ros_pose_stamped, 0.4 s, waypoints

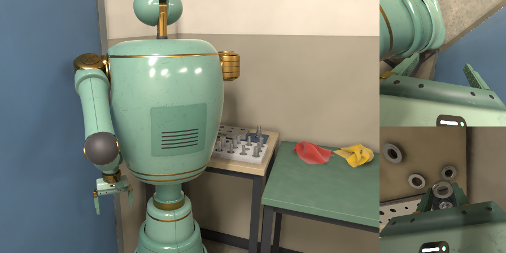R 541 -174 932, 8 -6 -100, 64 77 0, 47. L 33 205 775, 0 0 -100, 0 100 0, 110. Base. Camera -1053 256 1448, 90 -29 -31, -31 -95 0
right_pose: {position: {x: 0.5409, y: -0.1743, z: 0.9324}, orientation: {x: 0.340, y: 0.939, z: -0.015, w: 0.046}}
right_gripper: {position: 0.0472}
left_pose: {position: {x: 0.0334, y: 0.2054, z: 0.7745}, orientation: {x: -0.001, y: -1.000, z: 0.000, w: 0.002}}
left_gripper: {position: 0.1100}
base: {forward: 0.0000, left: 0.0000, turn_left: 0.000}

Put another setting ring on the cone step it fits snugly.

right_pose: {position: {x: 0.6144, y: -0.2526, z: 0.9548}, orientation: {x: 0.341, y: 0.939, z: -0.016, w: 0.048}}
right_gripper: {position: 0.0372}
